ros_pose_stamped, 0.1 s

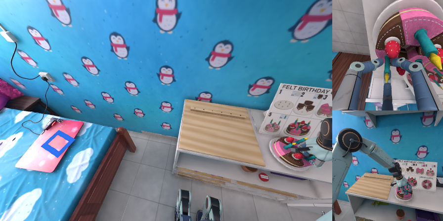R 360 -397 86, 4 -45 -89, 93 -30 20, 21, tips 0 -20 146, 16 9 146, -16 9 146. Base. Camera 58 226 615, 63 14 -77, 21 -98 0
pose: {position: {x: 0.3601, y: -0.3972, z: 0.0862}, orientation: {x: 0.799, y: 0.553, z: -0.115, w: 0.205}}
gripper: {position: 0.0211}
thumb: {thumb_x: 0.0000, thumb_y: -0.0196, thumb_z: 0.1463}
index: {index_x: 0.0156, index_y: 0.0091, index_z: 0.1461}
middle: {middle_x: -0.0159, middle_y: 0.0087, middle_z: 0.1456}
base: {forward: 0.0000, left: 0.0000, turn_left: 0.000}

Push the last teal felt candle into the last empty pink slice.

gripper: {position: 0.0259}
thumb: {thumb_x: 0.0000, thumb_y: -0.0215, thumb_z: 0.1463}
index: {index_x: 0.0185, index_y: 0.0109, index_z: 0.1462}
middle: {middle_x: -0.0182, middle_y: 0.0104, middle_z: 0.1457}
base: {forward: 0.0000, left: 0.0002, turn_left: 0.000}
